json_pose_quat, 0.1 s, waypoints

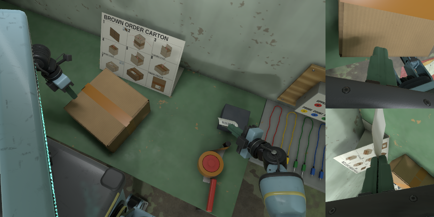R 480 -392 206, 48 69 -54, -66 -12 -74, 0. L 339 245 217, -9 -33 -94, -25 -90 34, 0. Base. Camera 101 -272 1054, 37 17 -91, 42 -91 0
{"right": {"position": [0.480, -0.392, 0.206], "rotation": [0.478, -0.747, 0.461, -0.029], "gripper": 0.000}, "left": {"position": [0.339, 0.245, 0.217], "rotation": [0.173, 0.976, -0.134, -0.020], "gripper": 0.000}, "base": [0.000, 0.000, 0.000]}

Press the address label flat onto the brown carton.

{"right": {"position": [0.441, -0.280, 0.231], "rotation": [0.486, -0.795, 0.361, 0.032]}, "left": {"rotation": [0.173, 0.976, -0.133, -0.021]}}
